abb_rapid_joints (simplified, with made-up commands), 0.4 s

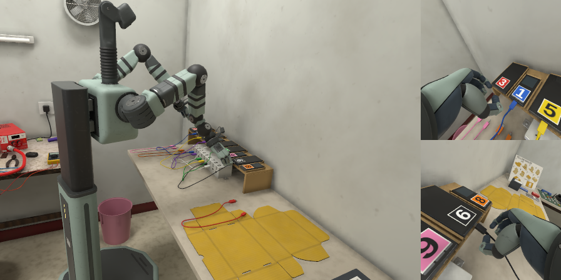R joints 121 1 17 111 59 0 115, 484 -311 107, 44 -12 -89, -25 -97 1, 10, tips 14 23 90, 15 55 91, 5 37 62, -8 34 56. L joints 134 -2 27 105 43 11 70, 593 135 202, 41 -29 -87, -58 -82 0, 11, tips 14 -23 90, 15 -56 92, 5 -36 62, -8 -34 55. Torso joints 753. Base. Camera -411 -1117 647, 65 68 -33, 74 -67 8
T_ROB_R: MoveAbsJ [121.3,0.5,16.8,110.7,58.9,-0.1,114.8], v10, fine, tool0;
T_ROB_R: g_MoveTo 9.9;
T_ROB_R: Set_thumb [14.1,23.4,90.1];
T_ROB_R: Set_index [14.5,55.4,91.3];
T_ROB_R: Set_middle [5.4,36.6,62.3];
T_ROB_R: Set_ring [-8.2,34.0,55.7];
T_ROB_L: MoveAbsJ [134.1,-1.8,26.8,104.7,43.0,10.6,70.5], v10, fine, tool0;
T_ROB_L: g_MoveTo 11.0;
T_ROB_L: Set_thumb [14.4,-22.8,90.2];
T_ROB_L: Set_index [14.8,-56.2,91.6];
T_ROB_L: Set_middle [5.3,-36.4,62.3];
T_ROB_L: Set_ring [-8.2,-33.8,55.1];
Set_torso [752.7];
Set_base [0.0,0.0,0.0];

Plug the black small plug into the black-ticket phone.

T_ROB_R: MoveAbsJ [119.8,0.6,16.1,108.5,58.3,0.1,113.7], v30, fine, tool0;
T_ROB_R: g_MoveTo 10.0;
T_ROB_R: Set_thumb [14.1,23.2,90.1];
T_ROB_R: Set_middle [5.5,37.0,62.3];
T_ROB_R: Set_ring [-8.1,34.0,55.8];
T_ROB_L: g_MoveTo 10.9;
T_ROB_L: Set_thumb [14.4,-22.6,90.2];
T_ROB_L: Set_middle [5.3,-36.6,62.5];
T_ROB_L: Set_ring [-8.3,-33.8,55.2];
